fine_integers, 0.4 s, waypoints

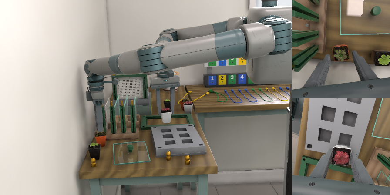R 491 -16 114, -1 -1 -100, 96 27 -1, 48. L 770 115 90, 1 0 -100, -37 93 0, 60. Base. Camera 334 1522 586, 15 -96 -25, -99 -14 -5
49138,-1601,11371,18936,25064,-196,4784,76987,11477,8979,-5988,30790,-22,6006,0,0,0

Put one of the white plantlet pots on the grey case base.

49072,1464,9232,19894,24381,-93,4679,76986,11490,9012,-5987,30790,-15,6006,-4,7,0
